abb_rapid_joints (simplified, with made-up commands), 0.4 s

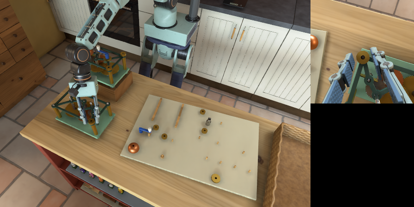R joints 5 57 -2 58 17 49 -46, 761 -17 962, 30 17 -94, 52 -86 1, 38. Torso joints 402. Base. Camera 1120 446 1703, -58 -26 -77, -43 90 1
MoveAbsJ [4.7,57.0,-2.0,58.4,17.4,49.2,-46.3], v10, fine, tool0;
g_MoveTo 37.6;
Set_torso [402.2];
Set_base [0.0,0.0,0.0];

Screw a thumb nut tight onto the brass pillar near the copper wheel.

MoveAbsJ [10.5,66.5,6.2,39.7,13.8,66.3,-71.8], v200, fine, tool0;
g_MoveTo 14.6;
Set_base [0.0,-0.1,0.0];
